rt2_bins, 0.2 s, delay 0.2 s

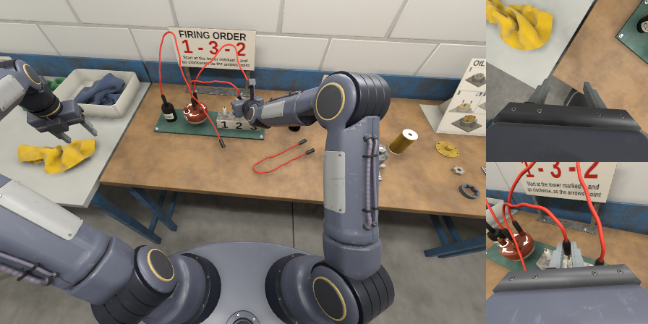R 700 15 154, 85 32 -43, 35 -94 0, 14. L 469 515 209, 14 6 -99, 39 -92 0, 66. Base. Head 0 56. Camera 44 2 699, 55 0 -83, 0 -100 0

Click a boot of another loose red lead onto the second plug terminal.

0 128 128 122 128 128 128 255 128 128 128 128 128 128 102 128 128 128 128 128
